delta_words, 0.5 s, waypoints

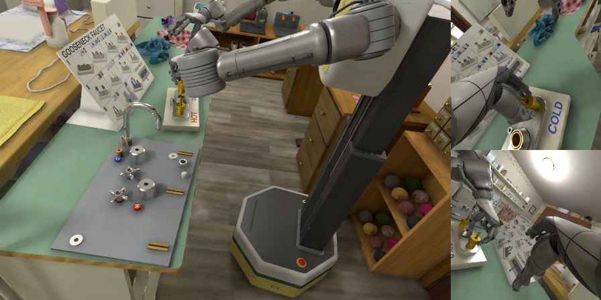R -132 448 1217, -40 79 -47, -52 -62 -59, 104, tips 9 -10 133, 25 112 135, 6 113 135, -11 113 131. L -110 553 1028, 0 100 0, 81 0 -59, 29, tips 15 -27 134, 26 -73 136, 7 -73 135, -11 -47 60. Base. Camera 1479, 8 66 75, 99 -12 0

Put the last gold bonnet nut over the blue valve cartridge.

R right 0t500500500i500500500m500500500r500500500 L down 2 cw 3 close 15t499484496i498511497m500507498r500501500 B500500500
